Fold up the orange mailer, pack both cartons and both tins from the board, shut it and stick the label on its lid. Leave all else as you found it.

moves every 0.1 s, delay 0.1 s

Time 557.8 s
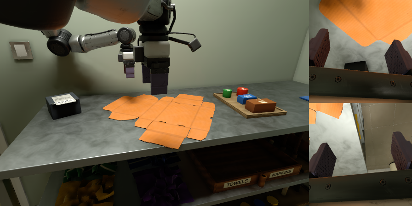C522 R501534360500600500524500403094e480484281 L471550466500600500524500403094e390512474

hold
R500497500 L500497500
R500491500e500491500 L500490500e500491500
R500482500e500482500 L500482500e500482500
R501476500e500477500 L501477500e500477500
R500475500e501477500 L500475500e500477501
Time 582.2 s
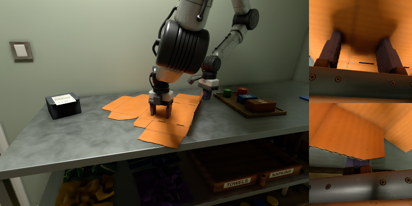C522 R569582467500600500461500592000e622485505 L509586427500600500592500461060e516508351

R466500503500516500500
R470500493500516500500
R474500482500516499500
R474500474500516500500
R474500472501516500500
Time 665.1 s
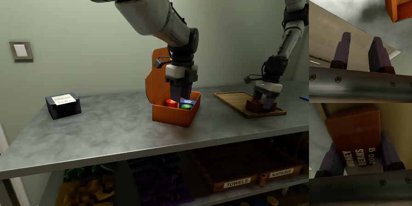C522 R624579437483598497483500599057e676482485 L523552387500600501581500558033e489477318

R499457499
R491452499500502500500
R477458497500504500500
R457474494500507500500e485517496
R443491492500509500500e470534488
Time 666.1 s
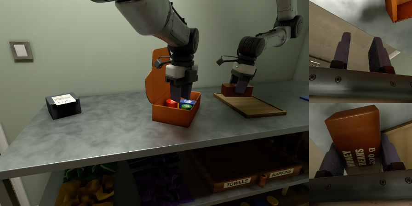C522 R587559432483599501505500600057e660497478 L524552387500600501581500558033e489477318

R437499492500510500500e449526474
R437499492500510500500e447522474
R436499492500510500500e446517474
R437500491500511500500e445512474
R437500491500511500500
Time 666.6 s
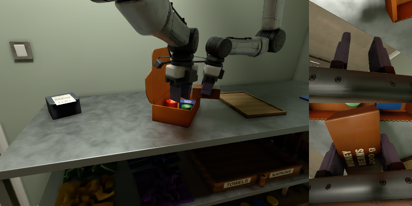C522 R552559428483599504523500597057e632510464 L523552387500600501581500559033e489477318

R437499492500510501500
R441499493500509501500
R464499495500506500500
R489499498
hold
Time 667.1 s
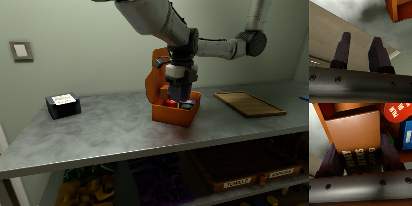C522 R522559423484599506540500592057e605511452 L523552387499600500581500558033e489477318

R502500501
hold
hold
R500520500
R499540499e495500500
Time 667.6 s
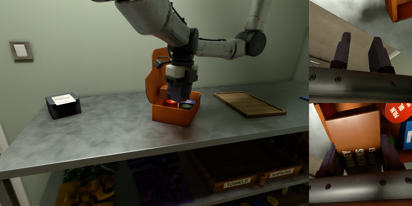C522 R522559424484599507540500592057e605511452 L523552387500600501581500558033e489477318

R499546499
R500540500
R500527500
R500515500500499500508
R500506500
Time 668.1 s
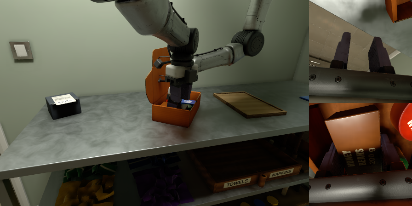C522 R522579423484599507540500592057e602511450 L524552387500600501581500558033e489477318

hold
hold
R500500500
hold
hold
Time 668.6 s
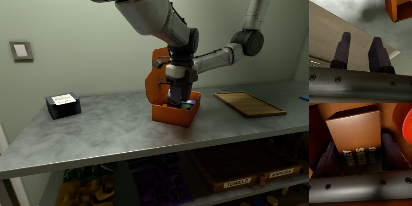C522 R522581423484599507539500592065e601511450 L523552387500600501581500558033e489477318

hold
R500482500 L491497499504511500503
R501464501 L482494498508523501504
R504455506500497501500e514501514 L477492498509527501500
R511456515500492501495e517501524 L479493499509527501505
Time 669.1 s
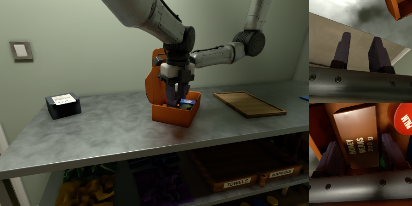C522 R522571424484599506539500592065e603511451 L518551387500600508592497540034e482473318

R519466533500484502500e523499542 L479494502510527501500
R523478547499476502487 L476494504510527501500
R526484556499472503500 L470494510510527500500
R527484558498471503491 L464495514509527500500
R527484557498471503500 L460495518509527501500
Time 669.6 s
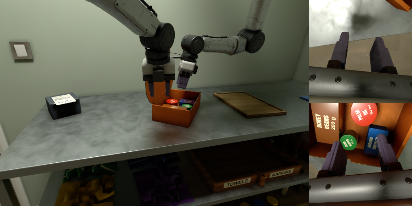C522 R533556445479598498501503600048e616509475 L504547389507597525599496489038e463459322

R526485556499471503493 L461496520509524501500
R522486554499471503500 L476497513506515501500
R516487551498472503500 L492499504
R505490543498472503500
R494494535499471503500
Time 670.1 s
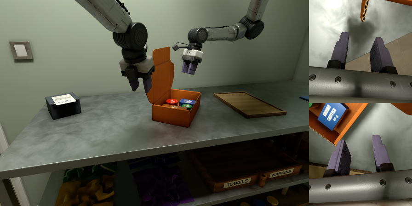C522 R545548474478596483450504586039e631493506 L492546396514594532592500461038e451449329

R483496528499471503500
R479496525498472503500
R476497524498472503500
R477497523499473503500
R485498514500483502500
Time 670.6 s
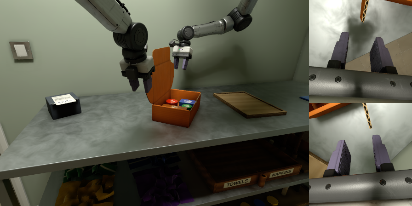C522 R535546489485594470413502549039e620483520 L492546396514594532592500461038e451450329

R496499505500494501500 L500500500
R501501499
hold
hold
hold
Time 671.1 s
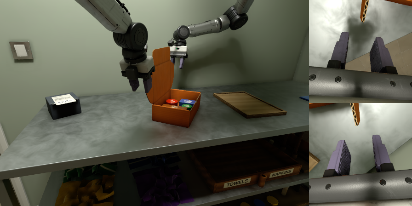C522 R532546491487594468408501540039e616481522 L492546396514594532592500461038e451450329

hold
R500501500
hold
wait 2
R494500487499500499490 L505500514499500499491
R488500475499500498481 L511500527499500498482
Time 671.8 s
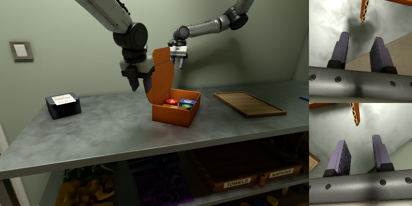C522 R532546491487594468408501540039e616481522 L492546396514594532592500461038e451450329

R485500470499500498500 L513500533499500497500
R486499472499500498461 L512500531499500497466
R491500481 L507500521
R497500492 L503500509
R500500498
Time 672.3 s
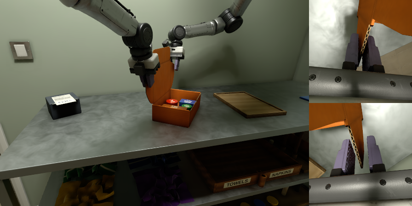C522 R526546478490594467408504540019e607485517 L497546410517594530592495461007e454462334

hold
R500500500
hold
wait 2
R503500498501511500500 L504500499500489500500
R507500496501523500500 L508500498499477501500
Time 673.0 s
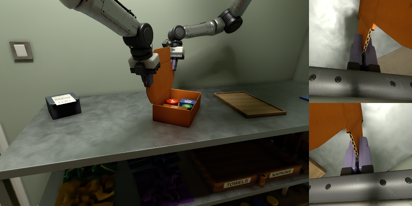C522 R526546477490594467408504540002e607485517 L497546410517594530592496461002e454463334

R510500493501528500500 L511500498499472501500
R508500493501528500500 L511500499500472501500
R507500493502528501500 L511500500500472502500
R507500492502529502500 L511500501501472502500
R508501491502529503500 L512501502501471503500
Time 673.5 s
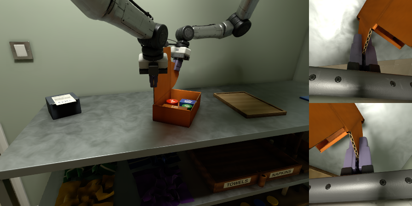C522 R530546475475594477436502577002e618491511 L502546409499594533600498507002e467471327

R507501490501528503500 L512501502502472503500e543523492
R506501490501528504500 L512502503502472503500
R505502490501528505500 L511502503503472504500
R505502489501528506500e516515468 L512502504504472504500
R505503489500528506500 L512503504505472505500
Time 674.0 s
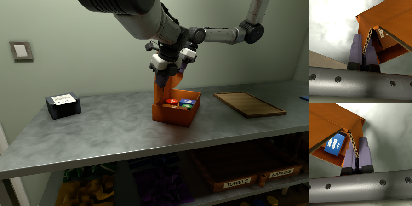C522 R533546470461592496484497599002e629499497 L508546410476592530583503556002e492482322

R503503489500527507500 L511503505505472505500
R503503489499527508500 L510503505506472505500e552513507
R503504489499528509500 L510504506507473505500e549511510
R503505490499526510500 L509505505508475506500e546508510
R507507492502516514500 L511508501509484511500e536502506
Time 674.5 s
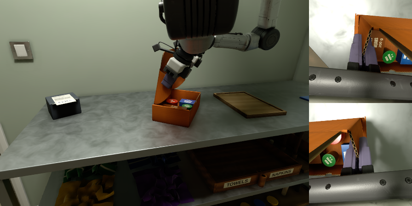C522 R535548464453586519536499593002e636506476 L513548413454586521543501590002e520490324

R511510494506505517500 L512511496508494516500e524498502
R514513495509500519500 L513513494508500520500e517498501
R513514496509499520500 L513515493508502521500e513501504
R511514497510498519500 L511515494507502520500e509504507
R510514498510497517500 L509515495506503519500
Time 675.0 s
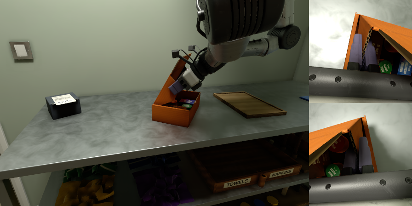C522 R540554460431564533547505588002e650505463 L520553411428564527532496595002e534491327

R508514499509498516500e508497483 L507515496505502518500
R507515498508499515500e499500500 L506515496506501517500
R506513498508499514500e492503514 L505514497506501516500
R503508499505499508500 L503509499503501510500
hold
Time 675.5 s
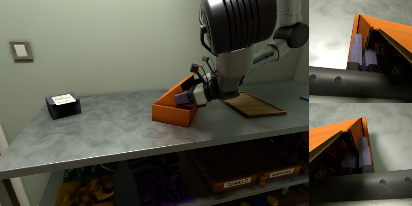C522 R545561459414533539542503591002e652504459 L524561409413534536537497593002e536495334

L500500500
hold
R500500500500500500500
hold
hold
hold
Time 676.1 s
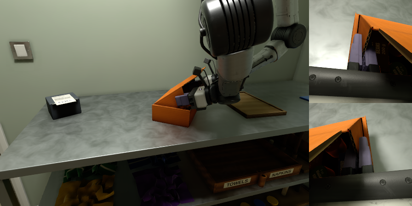C522 R545562459413531538541503591002e652504461 L524562409412531536538498593002e537496335

L500500500500500500515
hold
hold
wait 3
L501500500
L509497497
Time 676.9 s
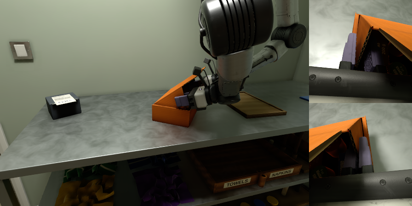C522 R545562459413531538541503591002e652504461 L524562409412531536538498593017e537496335

L519493492
L525491489
L525491487500500500497
L514491478494506498500
L498491466487515495500
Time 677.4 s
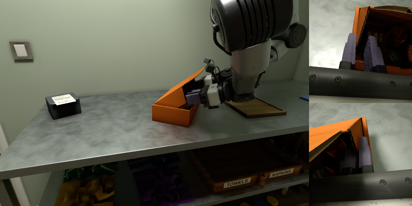C522 R545562459413531538541503591002e652504460 L534558404413532537538498592016e541493333

L484492463483519493500
R499500499 L481494470482520493496
L477497489481520493500
L471501506481520493500
L467504519482519493500
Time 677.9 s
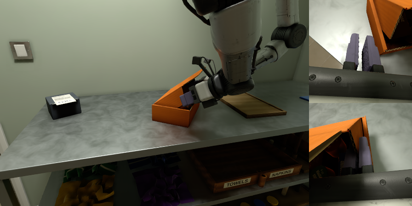C522 R545562459413531539541503591002e652504461 L525555391434557549569519570010e523480314

L467505523482519493497e453501505
L467505524482520493500e447503512
L466505524482520493495e444503518
L467505524481520493500e443503524
L469506523481520492500e443502529
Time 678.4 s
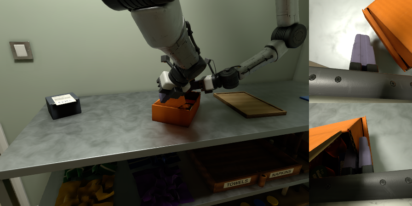C522 R545562459413531538541503591002e652504460 L507558404461580545591526532000e496480318

L474508526481519492500e450506536
L481510531481519493500
L494514541481520492500
L506518548481520492500
L515520554481520492500
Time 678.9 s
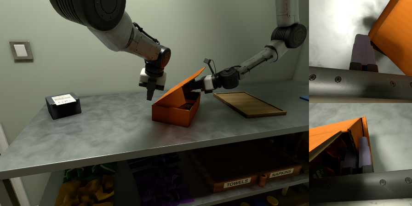C522 R545562459413531538541503591002e652504460 L497563422486596524598517489000e473485339

L518521555482519492500
L518519544486515494500
R500500500500500500515 L517517528491509497500
L517517512496504498500
L516516505499501499500
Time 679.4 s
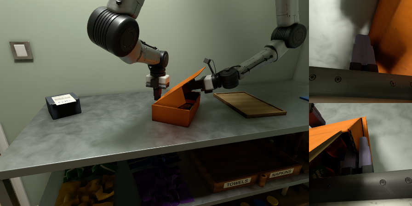C522 R545562459413531538541502591002e652504460 L507574444500600500592501461000e476500371

R508497496 L510510501
R519493491 L504504500500500500500
R526491488 L502502499
R527490487499500500496
R525485482499500497500
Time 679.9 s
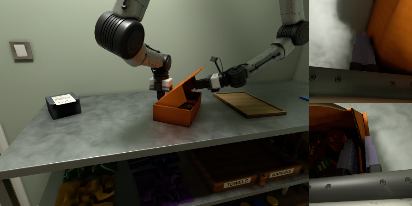C522 R553559455413531538541502591017e658502460 L510577445501600500592499460000e479502374

R522479474498499493492
R518476468497499489500
R514475468497499488494
R509473467495499486500e513490480
R503472469494499484495e505495482
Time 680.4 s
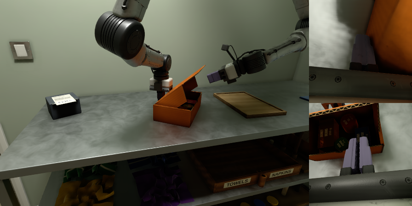C522 R563547440419547535540500592003e670494451 L510577445501600500592499460000e479502374

R496473471493500482500e495502479
R490476474492500481500e484509476
R480481481492500480500e471517476
R472486488492500481500
R477492493494499487500
